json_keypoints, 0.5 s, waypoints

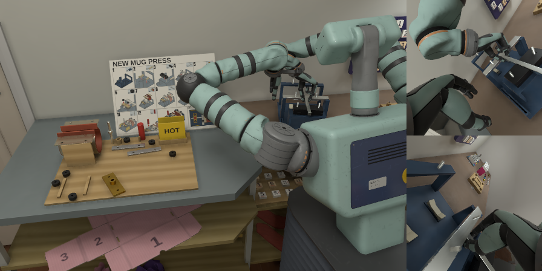R 518 -114 112, -15 7 -99, -38 -92 -1, 0, tips 14 30 105, 13 48 105, 5 38 53. L 495 46 174, 0 0 -100, -89 46 0, 48, tips 13 -9 105, 17 -70 106, 3 -70 105. Base. Camera -452 591 688, 81 -23 -54, -29 -96 -3
{"right": {"points": [535.9, -122.0, 230.8, 522.1, -104.5, 112.4, 514.3, -123.3, 112.3], "thumb": [14.0, 30.0, 104.7], "index": [13.4, 48.0, 105.2], "middle": [5.5, 38.0, 52.6]}, "left": {"points": [495.0, 45.1, 294.1, 464.7, 61.4, 174.2, 525.5, 29.9, 174.1], "thumb": [13.0, -8.7, 104.7], "index": [17.2, -69.5, 105.5], "middle": [3.0, -70.1, 105.5]}, "base": [0.0, 0.0, 0.000]}

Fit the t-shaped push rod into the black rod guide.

{"right": {"points": [531.7, -120.0, 228.9, 522.1, -104.5, 109.8, 514.4, -123.0, 109.7], "thumb": [14.3, 51.0, 95.7], "index": [17.3, 27.5, 95.3], "middle": [5.5, 38.0, 52.4]}, "left": {"points": [494.5, 45.1, 294.4, 464.2, 61.5, 174.4, 525.1, 29.9, 174.4], "thumb": [13.0, -8.8, 104.7], "index": [17.1, -69.7, 105.5], "middle": [3.1, -70.4, 105.5]}, "base": [-0.1, 0.0, 0.000]}
